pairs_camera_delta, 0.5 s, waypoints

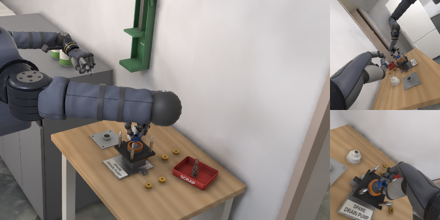R -106 90 1482, -8 85 52, 79 -27 55, 11, tips 16 35 123, 24 61 125, 6 62 124, -10 43 56, -22 42 51. L -321 -134 1674, 34 94 1, -59 21 78, 0, tips 32 -78 95, 29 -109 121, 6 -40 64, -10 -38 59, -22 -37 55. Camera 958, 12 -86 -50

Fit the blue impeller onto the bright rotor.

R: position x=-1 y=+6 z=+4 grip=-11 thumb thumb_x=+1 thumb_y=+12 thumb_z=-5 index index_x=-1 index_y=-6 index_z=-2 middle middle_x=+1 middle_y=-6 middle_z=-2 ring ring_x=+0 ring_y=-1 ring_z=+1 little little_x=+1 little_y=-1 little_z=+1 | L: position x=+0 y=+0 z=+0 thumb thumb_x=+0 thumb_y=-1 thumb_z=-1 index index_x=+0 index_y=-1 index_z=+1 middle middle_x=+0 middle_y=+0 middle_z=+0 ring ring_x=+0 ring_y=+0 ring_z=+0 little little_x=+0 little_y=+0 little_z=+0
